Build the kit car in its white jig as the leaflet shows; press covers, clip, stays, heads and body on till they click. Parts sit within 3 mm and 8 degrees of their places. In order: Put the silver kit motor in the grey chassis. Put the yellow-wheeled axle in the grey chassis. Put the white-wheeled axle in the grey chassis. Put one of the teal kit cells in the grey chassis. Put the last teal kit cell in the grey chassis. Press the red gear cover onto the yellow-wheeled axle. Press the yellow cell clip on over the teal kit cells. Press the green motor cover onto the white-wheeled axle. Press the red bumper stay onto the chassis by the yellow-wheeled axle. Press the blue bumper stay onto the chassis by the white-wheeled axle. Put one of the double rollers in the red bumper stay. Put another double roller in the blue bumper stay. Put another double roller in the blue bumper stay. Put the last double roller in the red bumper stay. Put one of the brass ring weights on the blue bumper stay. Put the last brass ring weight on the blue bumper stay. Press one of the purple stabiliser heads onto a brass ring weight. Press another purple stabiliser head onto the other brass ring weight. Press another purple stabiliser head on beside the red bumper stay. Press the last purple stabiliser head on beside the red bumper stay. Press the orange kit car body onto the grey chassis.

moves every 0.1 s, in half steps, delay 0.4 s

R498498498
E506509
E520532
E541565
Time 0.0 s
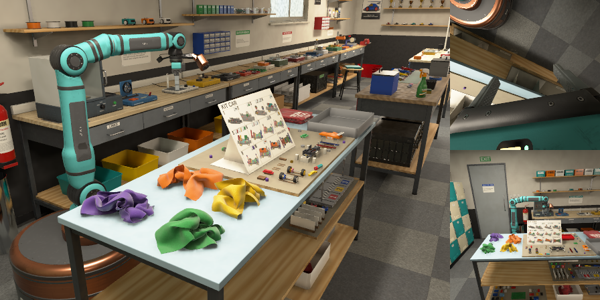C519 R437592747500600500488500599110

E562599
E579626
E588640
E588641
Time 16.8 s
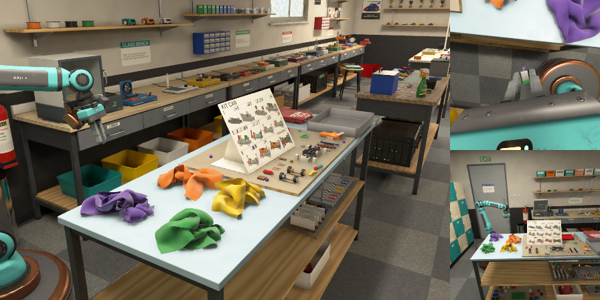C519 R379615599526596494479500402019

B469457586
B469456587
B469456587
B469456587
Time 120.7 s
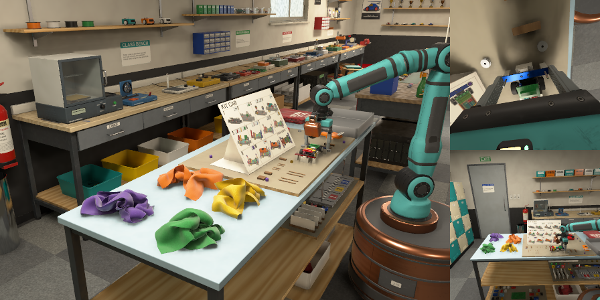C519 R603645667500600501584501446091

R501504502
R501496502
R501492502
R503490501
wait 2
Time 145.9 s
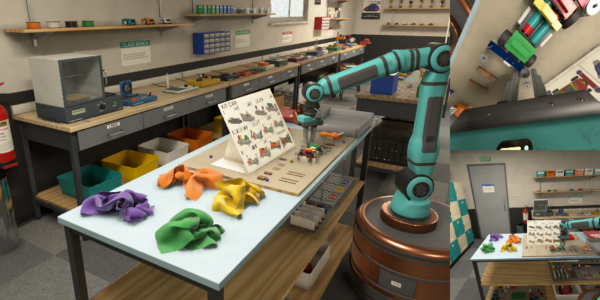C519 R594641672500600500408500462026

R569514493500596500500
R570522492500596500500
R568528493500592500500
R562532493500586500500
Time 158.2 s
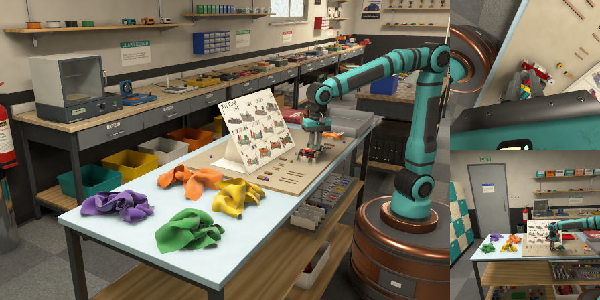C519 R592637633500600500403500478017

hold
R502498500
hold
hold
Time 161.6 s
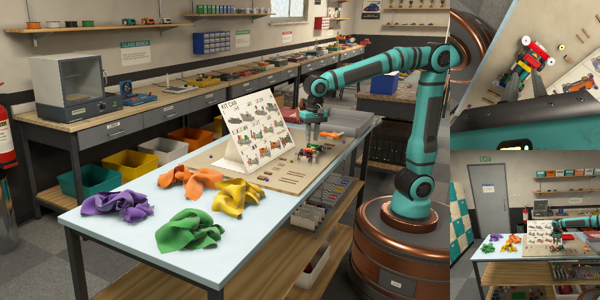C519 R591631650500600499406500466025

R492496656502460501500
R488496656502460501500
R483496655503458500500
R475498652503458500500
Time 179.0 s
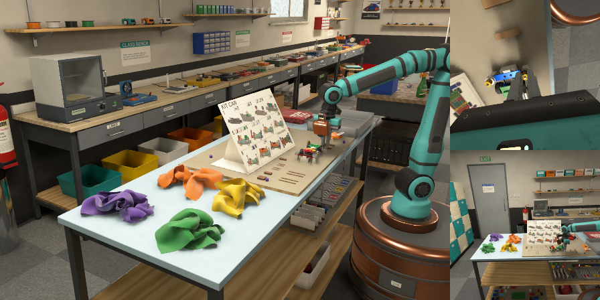C519 R611642662500600500585500447011

hold
hold
hold
hold
R502486499
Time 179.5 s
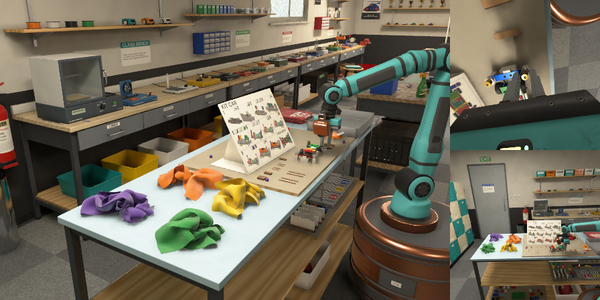C519 R611642662500600500585500447020

R499472503
R496456519
R490448544500502500500
R481458578500504500500
R473474607500506500500
R465490627500508500500
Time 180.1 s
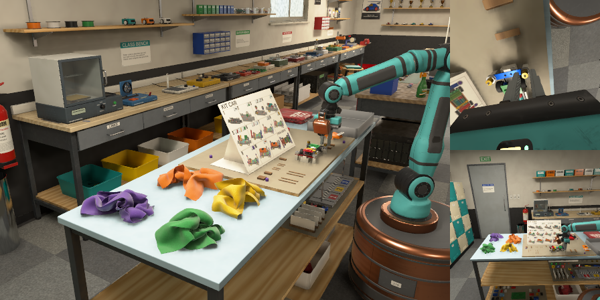C519 R611640662500600500585500447020

R462498637502508499505
R463502640502508499500
R463504641502506499500
R463506643503506500500
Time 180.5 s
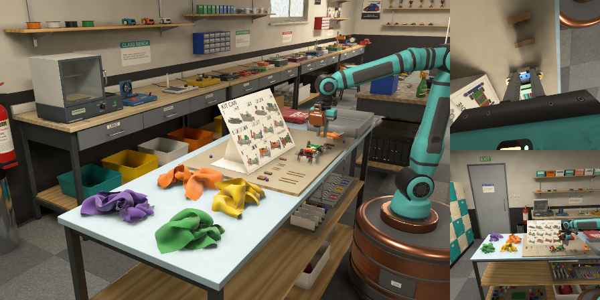C519 R607634674500600500584500445020

R463508642503508500500
R463510643503508500500
R463512642501508502500
R462514642501508502500
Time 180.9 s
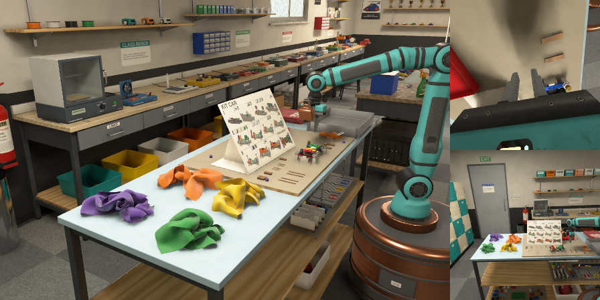C519 R601634695500600499581499442025

R462516641
R462516639503508500500
R462518638
R466520632502508499500
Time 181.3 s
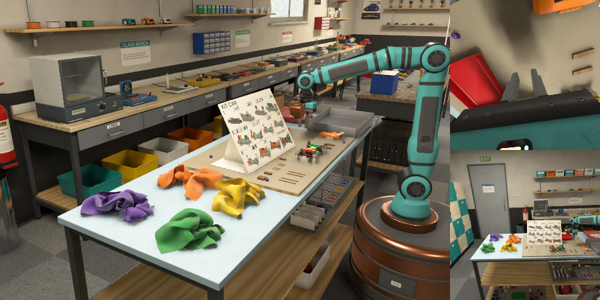C519 R595636718500600499579500438025

R468520618
R476520592503506500500
R484518564
R492512536
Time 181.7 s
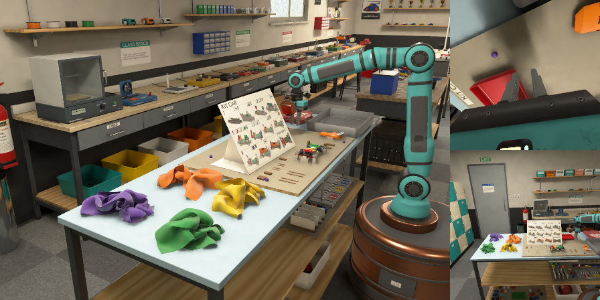C519 R589639739500600499576500435025

R496508517
R498504507500500500500
R501500501
hold
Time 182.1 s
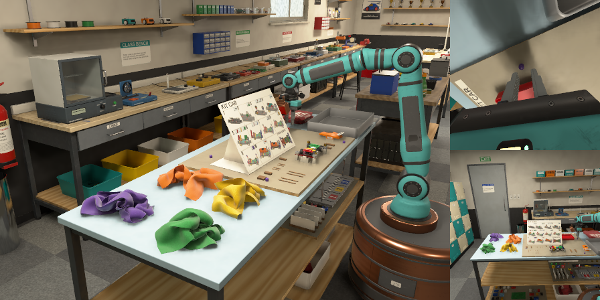C519 R585642754500600500575500433025

hold
hold
hold
hold
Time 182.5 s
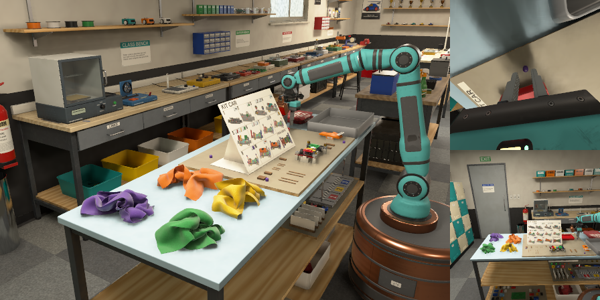C519 R584644755500600500574500433025

hold
R503496497
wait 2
R503512497
R503526497
R503534497
R501534499
R501526499
R501518499
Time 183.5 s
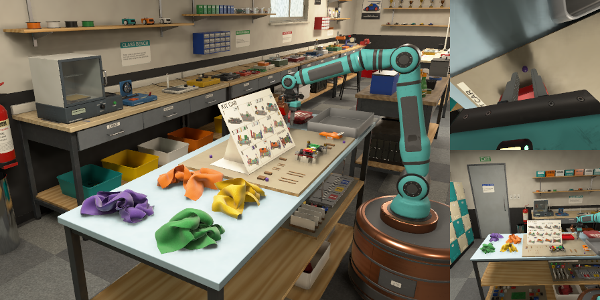C519 R585644755500600500574500433025

hold
hold
hold
R501498499
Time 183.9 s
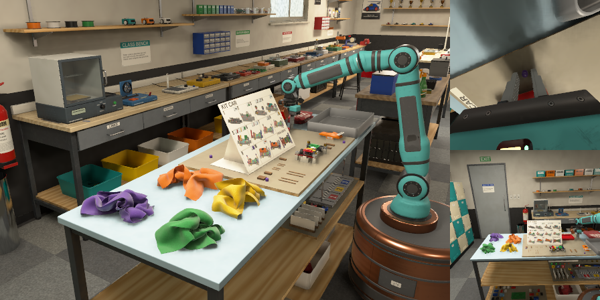C519 R585650755500600500574500433025

hold
hold
R501498499500500500475
hold
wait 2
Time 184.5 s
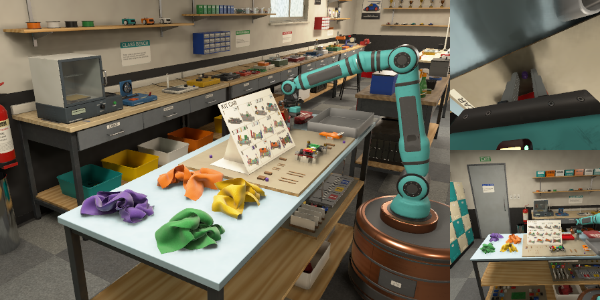C519 R585651755500600500574500433025

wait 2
R501484499
R503468497
R504438486
R507416469
R509408435
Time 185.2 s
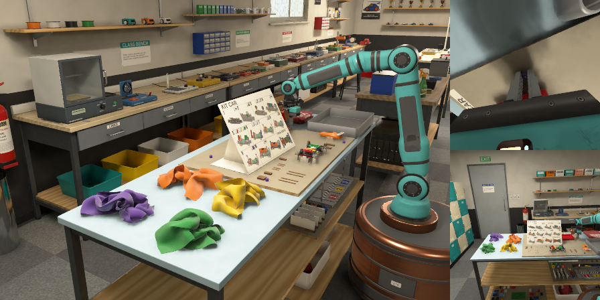C519 R585651755500600500574500433012

R514414404
R516432378
R517446364
R519460357
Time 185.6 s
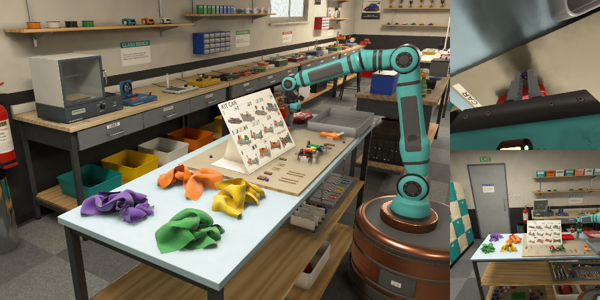C519 R585644754500600500574500433012

R518468352
R520476351
R520484348
R520490348
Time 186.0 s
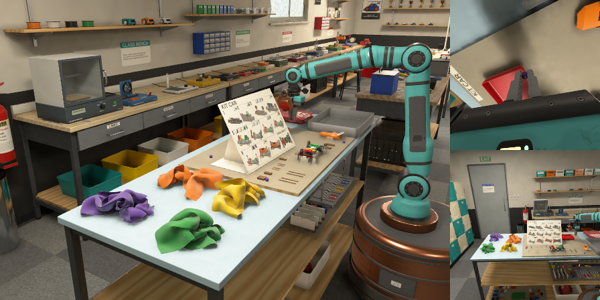C519 R587632737500600500574500433012

R521498347
R520504348
R519510351
R519520359
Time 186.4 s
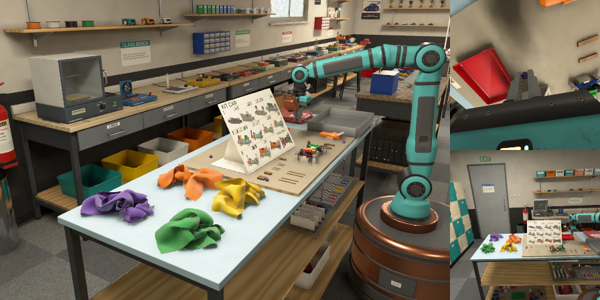C519 R589628714500600501574500433012

R517526375
R514532404
R509530435
R506524465
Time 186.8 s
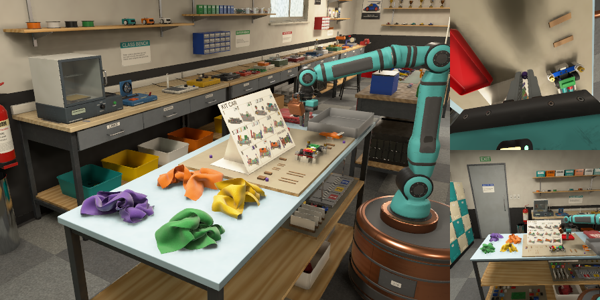C519 R592628691500600501574500433012

R504516483
hold
hold
hold
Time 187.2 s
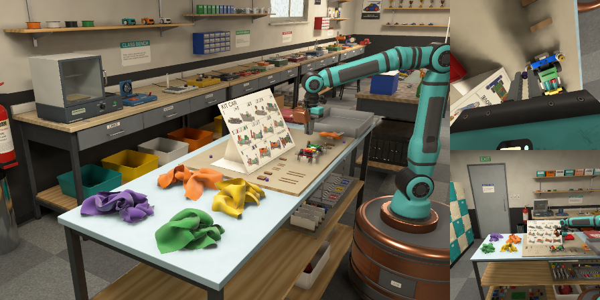C519 R594633674500600501574500433012

hold
hold
hold
R501498501
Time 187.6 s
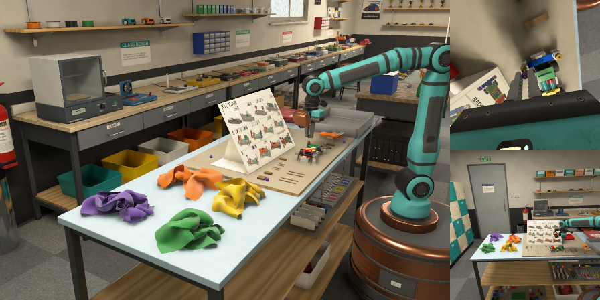C519 R594635672500600500574500433012

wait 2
R501508501
R500516500
R500520500
R501518499
R503516500
R503514500
R501514501
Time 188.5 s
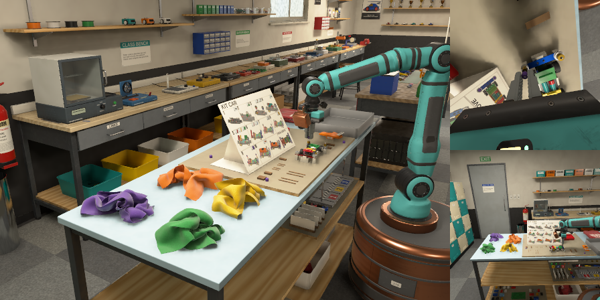C519 R594637672500600500574500433012

R501516501
R501516499
hold
R501510499
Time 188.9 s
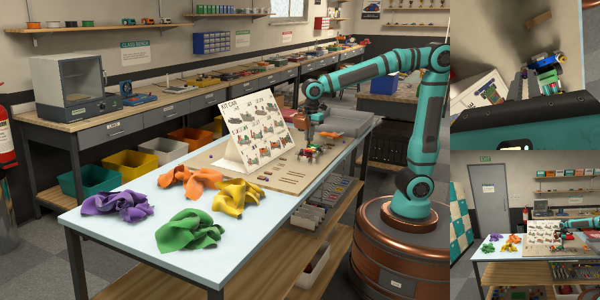C519 R594639672500600500574500433012

R501504499500500500500
R501498499
R503492500
hold
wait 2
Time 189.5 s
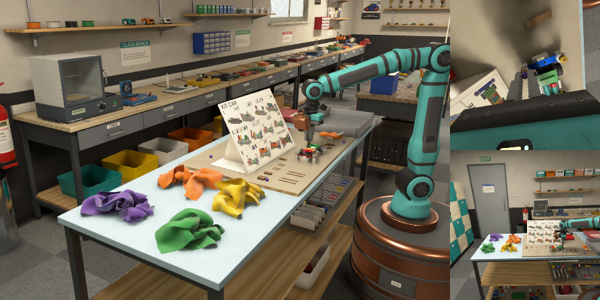C519 R594639672500600500574500433012

hold
hold
R501500499
R501504499
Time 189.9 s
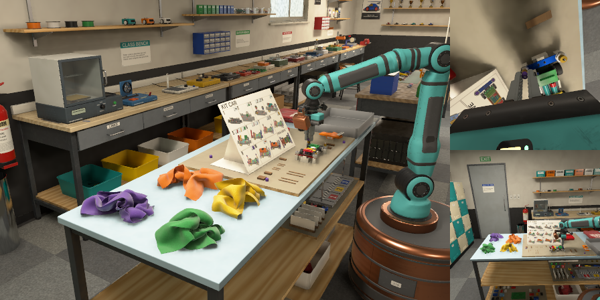C519 R594639672500600500574500433012

hold
R500502500500500500510
R500500500500500500508
hold
R503498500
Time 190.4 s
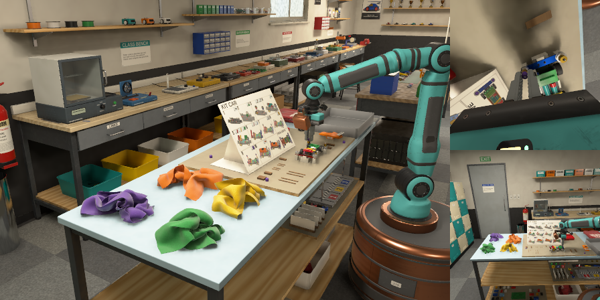C519 R594639672500600500574500433012

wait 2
R503486500
R504474502
R519462510500490500500
R537458520500478500500
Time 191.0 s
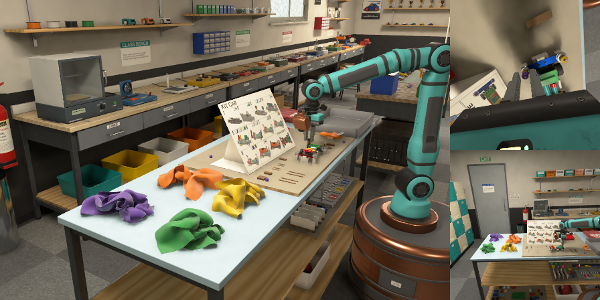C519 R594639672500600500574500433020

R567470537500460500500
R592486551500446500505
R608502559500436500500
R616510562500432500500
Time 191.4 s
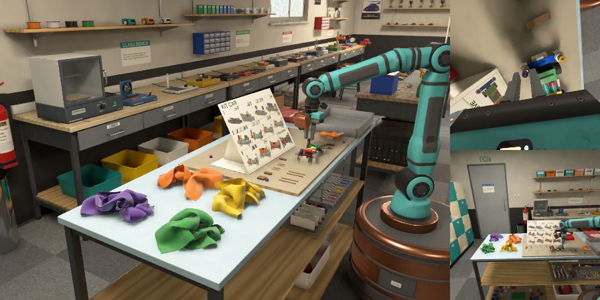C519 R595637672500600500575500434020

R617516564500430500500
R617520563500430500500
R618522564502430499500
R615526562502432500500
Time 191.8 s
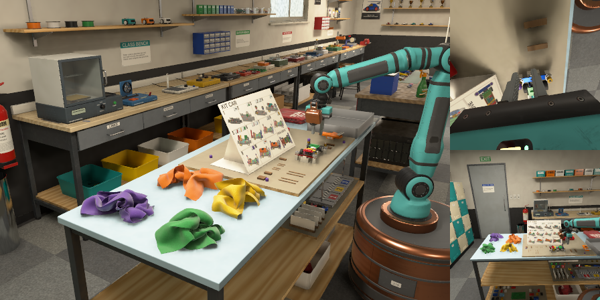C519 R607634679500600500589500455025

R608526559502436500500
R596528553502444498500
R574526541502456498500
R554522528502470498500
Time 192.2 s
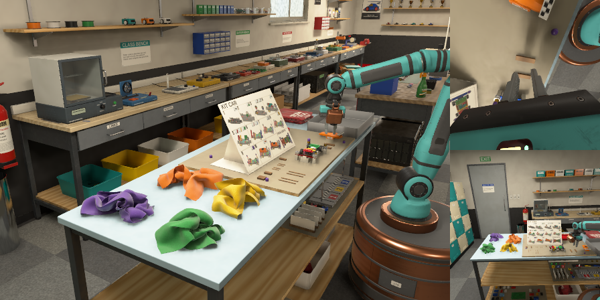C519 R625637689499600499600501491025

R531516516500482500500
R516510509
R507504504500496500500
hold
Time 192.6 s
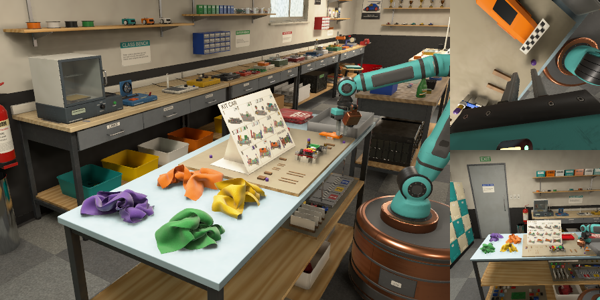C519 R640641698500600500597501523025

hold
hold
R502512501
R502526501
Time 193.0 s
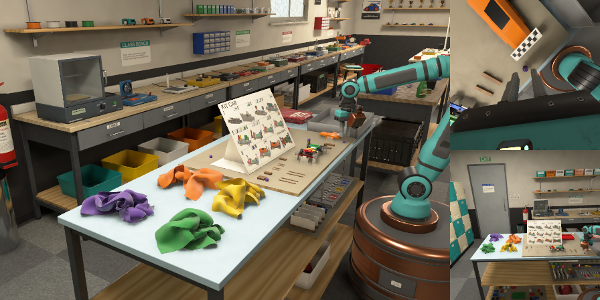C519 R644643700499600500595501531025

R502536501
R502536501
R502528501
R503520499
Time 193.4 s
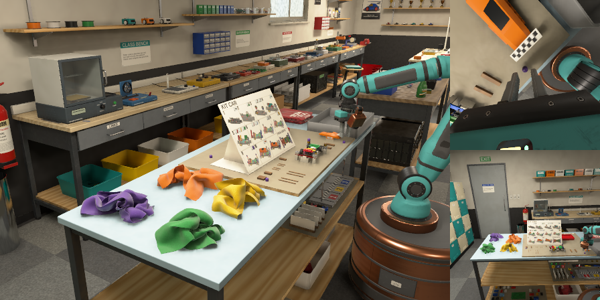C519 R644644700500600500595500531025

hold
hold
hold
hold
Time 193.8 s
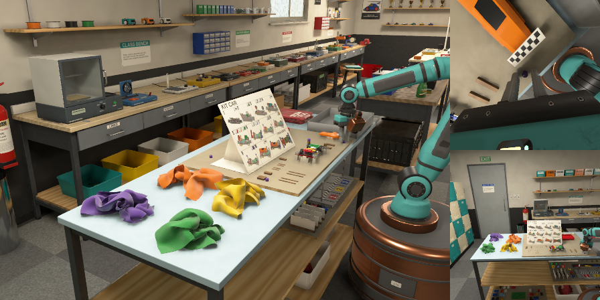C519 R644650700500600500595500531025

R502498501500500500475
hold
hold
hold
hold
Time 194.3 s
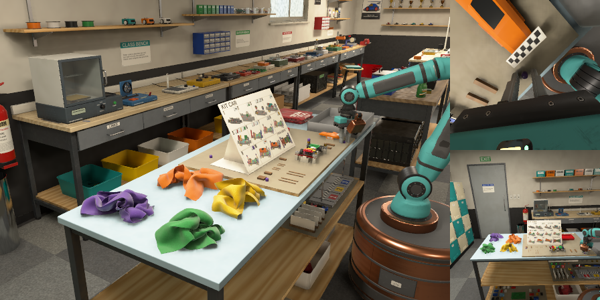C519 R644651700500600500595500531025

hold
R500486500
R499474497
R486456485
R471444465
R448444441
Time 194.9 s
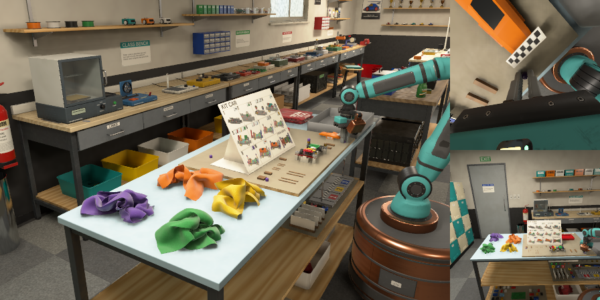C519 R644651700500600500595500531012

R430450418
R418458404500500500500
R411464397
R410470395
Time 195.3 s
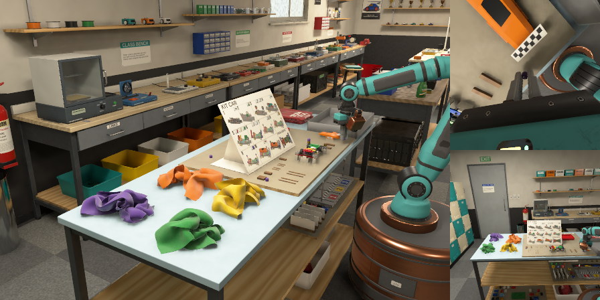C519 R642646698500600500595500531012

R410474395
R415480399
R423484408
R439492428
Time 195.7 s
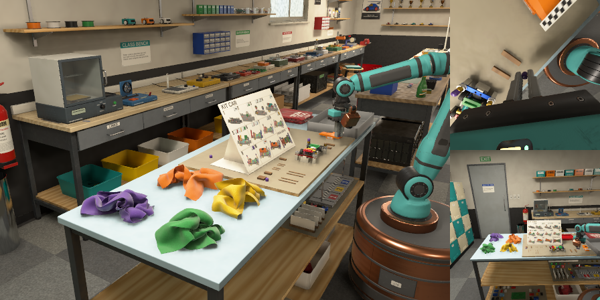C519 R630638684500600501595499531012

R456498448
R476502469
R488502484
hold
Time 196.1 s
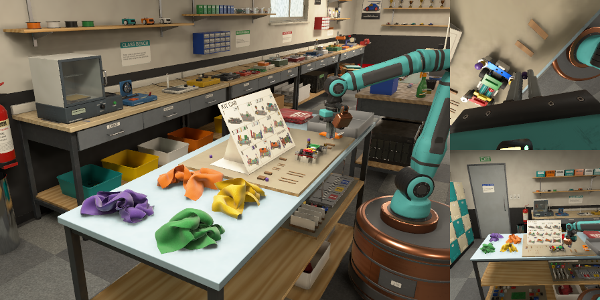C519 R617635669500600501595499531012

hold
R500500500
hold
hold
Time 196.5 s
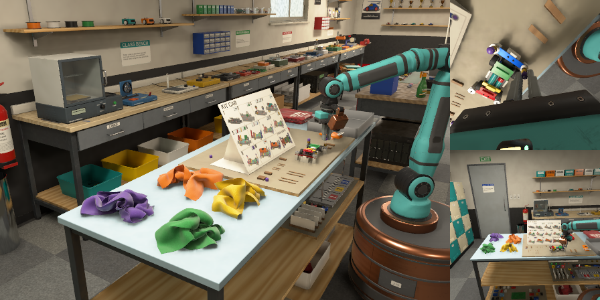C519 R611635662500600501595500531012

hold
R503508499
R503516499
R503520499
R503518499
R503514499
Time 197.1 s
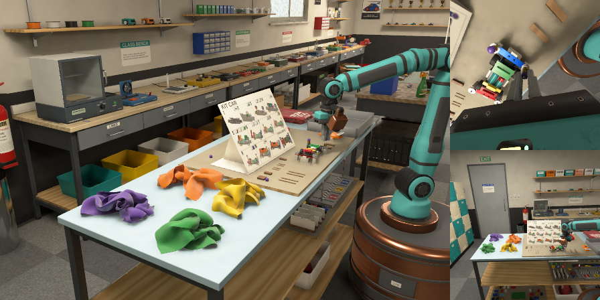C519 R611635662500600500595500531012

R503514499
R502514501
R502516501
hold
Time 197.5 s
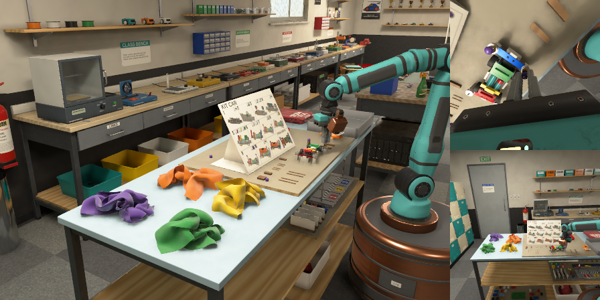C519 R611638662500600500595500531012

hold
R502508501
R502502501
R502496501
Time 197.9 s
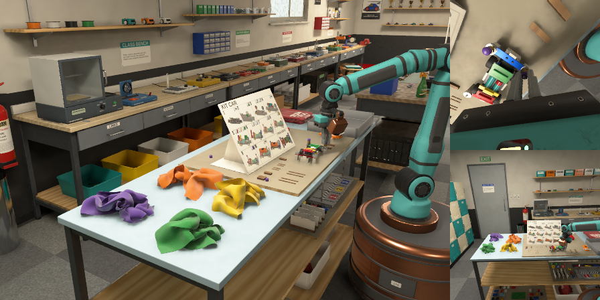C519 R611639662500600500595500531012

R502492501
R502490501
hold
hold
hold
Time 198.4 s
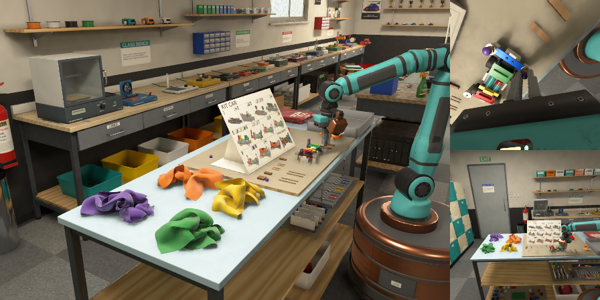C519 R611639662500600500595500531012

hold
R502502501
R502506501
hold
R501502498500500500510
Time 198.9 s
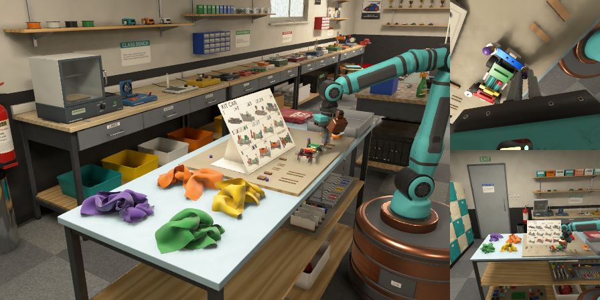C519 R611639662500600500595500531012

R501500498500500500508
hold
R502498501
hold
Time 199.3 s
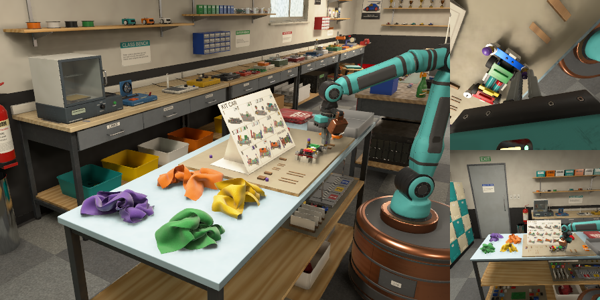C519 R611639662500600500595500531014

hold
R502486501
R501472503500502500500
R496450520503518499500
R490434539505536497500
R482430568509562497500
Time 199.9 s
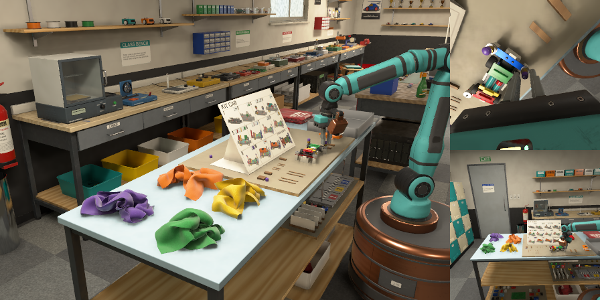C519 R611640661500600500595500531020

R476434591513584497505
R473442605516598499500
R471446611518604501500
R472452609520602502500
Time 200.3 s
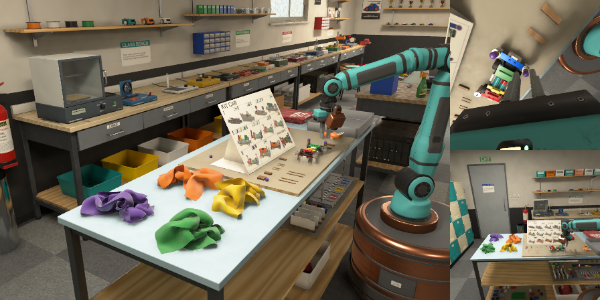C519 R610632665501600502598499520020

R474460603519596503500
R478472584517578504500
R483482564514558504500
R491492539510536503500
